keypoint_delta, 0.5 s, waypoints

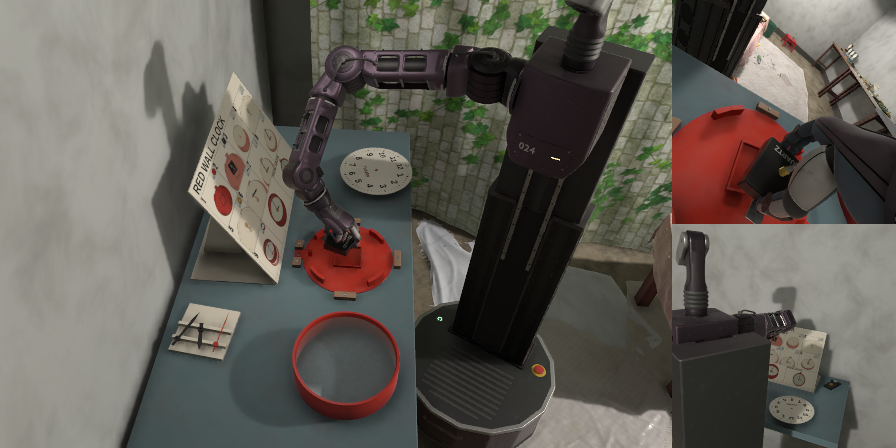R 21 1023 946, 0 100 0, 91 0 -41, 54, tips 13 6 105, 20 73 105, 5 72 105, -9 36 47, -18 35 43. Base. Camera 1092, 1 72 70, 100 -1 0

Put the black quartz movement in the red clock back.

R517526497507499474493499528t500509500i500495500m500495499r500501500l500500500 B500500500
